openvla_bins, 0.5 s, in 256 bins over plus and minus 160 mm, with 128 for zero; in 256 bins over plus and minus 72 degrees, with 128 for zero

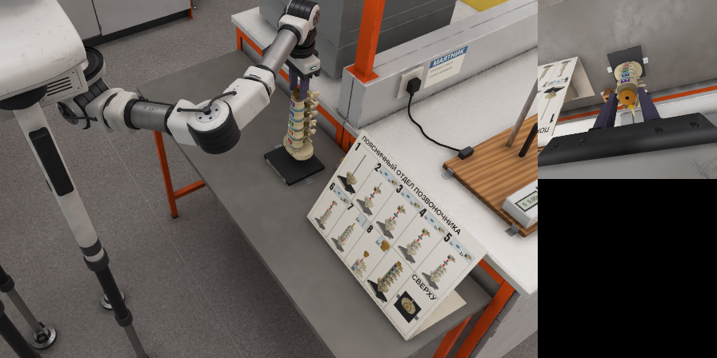R 77 -235 1391, 0 66 75, -52 -64 56, 36. Base. Camera 1171, 1 -66 -75

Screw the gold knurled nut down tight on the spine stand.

128 128 128 128 128 128 65 128 128 128
